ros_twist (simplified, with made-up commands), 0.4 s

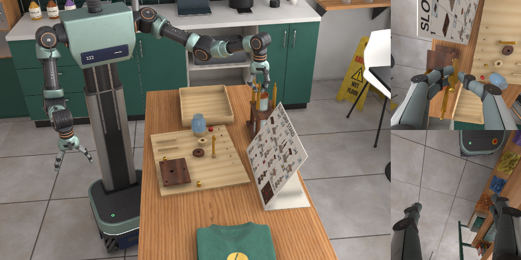R 457 -274 117, 0 0 -100, 0 100 0, 126, tips 0 -75 146, 12 74 147, -12 74 147. L 550 598 308, 1 0 -100, -19 -98 0, 6, tips 0 11 144, 12 -11 146, -12 -14 146. Base. Camera 2020 -338 1230, -77 32 -55, 41 91 -4

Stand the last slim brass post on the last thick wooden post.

right_twist: {linear: {x: 0.000, y: 0.000, z: 0.000}, angular: {x: 0.00, y: 0.00, z: 0.00}}
right_gripper: {position: 0.126}
right_thumb: {thumb_x: 0.000, thumb_y: 0.000, thumb_z: 0.000}
right_index: {index_x: 0.000, index_y: 0.000, index_z: 0.000}
right_middle: {middle_x: 0.000, middle_y: 0.000, middle_z: 0.000}
left_twist: {linear: {x: -0.013, y: 0.020, z: -0.057}, angular: {x: 0.00, y: 0.00, z: 0.00}}
left_gripper: {position: 0.000}
left_thumb: {thumb_x: 0.000, thumb_y: 0.000, thumb_z: 0.000}
left_index: {index_x: 0.000, index_y: 0.000, index_z: 0.000}
left_middle: {middle_x: 0.000, middle_y: 0.000, middle_z: 0.000}
cmd_vel: {linear: {x: 0.000, y: 0.000}, angular: {z: 0.000}}
